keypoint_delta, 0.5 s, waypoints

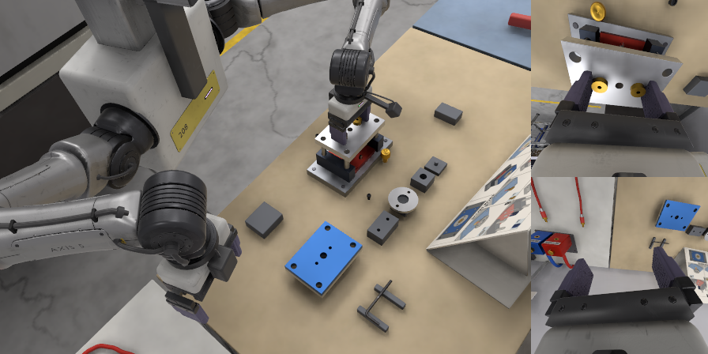R -166 597 276, 0 100 0, 40 0 91, 94. L 74 837 748, -1 100 0, -67 -1 -74, 78. Base. Camera 967, -12 80 59, 99 15 0

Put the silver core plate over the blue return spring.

R500500500 L500532500504501505495501495 B500500500
